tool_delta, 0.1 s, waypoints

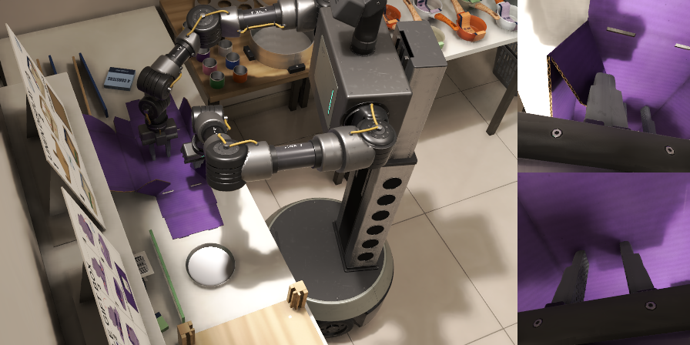R -210 1659 1342, 4 99 -13, 94 0 35, 37. L -92 1612 1273, -17 96 23, -92 -7 -37, 0. Base. Camera 1675, 5 79 61, 100 -6 0

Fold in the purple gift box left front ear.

R502500517500500498501 L487488511501500500500 B500500500
